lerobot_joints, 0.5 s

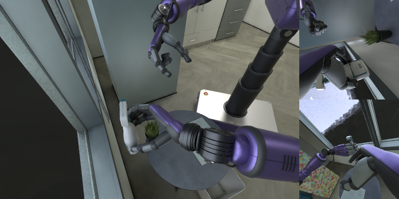R joints 73 -9 -81 63 -61 48 -162, 526 444 969, -80 42 -43, 51 85 -14, 72, tips 26 15 218, 26 149 219, 11 76 130, -17 70 115, -37 68 104. L joints -29 42 37 110 92 -38 -115, 621 793 829, 79 38 -48, -44 90 -1, 93, tips 27 -23 218, 37 -141 220, 8 -144 219, -22 -134 212, -48 -140 191. Torso joints 439. Camera 438 1057 1413, 24 -61 -75, -94 -33 -4
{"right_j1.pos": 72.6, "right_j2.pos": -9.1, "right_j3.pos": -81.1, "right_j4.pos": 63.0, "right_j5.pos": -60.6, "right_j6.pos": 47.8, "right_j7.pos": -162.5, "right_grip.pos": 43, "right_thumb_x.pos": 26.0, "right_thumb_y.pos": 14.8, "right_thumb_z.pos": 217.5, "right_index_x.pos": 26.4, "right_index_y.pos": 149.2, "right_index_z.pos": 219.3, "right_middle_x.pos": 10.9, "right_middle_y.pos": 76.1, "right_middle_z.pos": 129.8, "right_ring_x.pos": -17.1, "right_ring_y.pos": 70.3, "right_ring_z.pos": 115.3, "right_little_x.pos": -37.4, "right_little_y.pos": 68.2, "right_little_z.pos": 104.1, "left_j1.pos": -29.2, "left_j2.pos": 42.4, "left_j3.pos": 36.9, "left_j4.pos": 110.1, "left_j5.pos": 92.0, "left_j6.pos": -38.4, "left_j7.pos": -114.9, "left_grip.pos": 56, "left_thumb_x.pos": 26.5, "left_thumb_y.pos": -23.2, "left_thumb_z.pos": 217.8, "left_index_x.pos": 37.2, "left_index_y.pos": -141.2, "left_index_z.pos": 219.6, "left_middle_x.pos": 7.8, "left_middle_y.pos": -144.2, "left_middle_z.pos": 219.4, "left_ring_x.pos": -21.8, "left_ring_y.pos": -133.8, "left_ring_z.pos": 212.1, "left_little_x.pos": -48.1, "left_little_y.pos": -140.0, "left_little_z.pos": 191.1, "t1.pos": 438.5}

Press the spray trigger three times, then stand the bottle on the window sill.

{"right_j1.pos": 72.6, "right_j2.pos": -9.1, "right_j3.pos": -81.0, "right_j4.pos": 62.9, "right_j5.pos": -60.5, "right_j6.pos": 48.0, "right_j7.pos": -162.6, "right_grip.pos": 43, "right_thumb_x.pos": 26.1, "right_thumb_y.pos": 15.0, "right_thumb_z.pos": 217.6, "right_index_x.pos": 26.4, "right_index_y.pos": 148.9, "right_index_z.pos": 219.3, "right_middle_x.pos": 11.2, "right_middle_y.pos": 76.2, "right_middle_z.pos": 129.1, "right_ring_x.pos": -17.2, "right_ring_y.pos": 70.5, "right_ring_z.pos": 115.6, "right_little_x.pos": -36.7, "right_little_y.pos": 68.7, "right_little_z.pos": 103.6, "left_j1.pos": -20.0, "left_j2.pos": 45.6, "left_j3.pos": 29.5, "left_j4.pos": 104.1, "left_j5.pos": 72.2, "left_j6.pos": -30.3, "left_j7.pos": -94.7, "left_grip.pos": 47, "left_thumb_x.pos": 28.6, "left_thumb_y.pos": -58.3, "left_thumb_z.pos": 212.8, "left_index_x.pos": 35.9, "left_index_y.pos": -121.7, "left_index_z.pos": 217.4, "left_middle_x.pos": 6.8, "left_middle_y.pos": -131.2, "left_middle_z.pos": 217.4, "left_ring_x.pos": -21.8, "left_ring_y.pos": -133.4, "left_ring_z.pos": 212.1, "left_little_x.pos": -48.1, "left_little_y.pos": -140.7, "left_little_z.pos": 191.2, "t1.pos": 438.7}
